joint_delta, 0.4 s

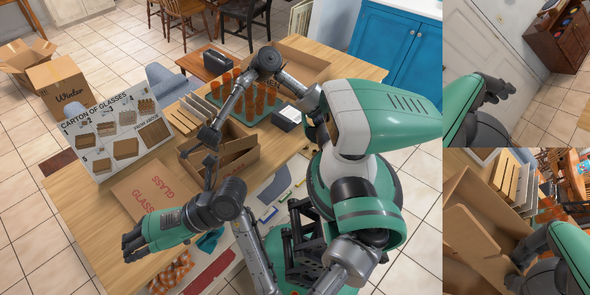R joints 133 25 -122 100 100 -108 116, 452 -177 194, -31 -15 -94, 45 -89 0, 0, tips 15 38 124, 24 53 125, 7 52 125, -10 42 56, -22 42 51. L joints 98 50 -36 98 54 -107 34, 525 308 455, 27 4 -96, -95 -17 -27, 96, tips 15 12 123, 21 -106 124, 4 -106 125, -13 -107 122, -28 -104 102. Torso joints 257. Base. Camera 352 547 1029, 7 -65 -75, -100 -5 -5

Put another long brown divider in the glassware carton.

R495561439464404544391500t502518493i498491496m498491495r500499501l500500500 L499501501500501500499500t500500500 B500500500
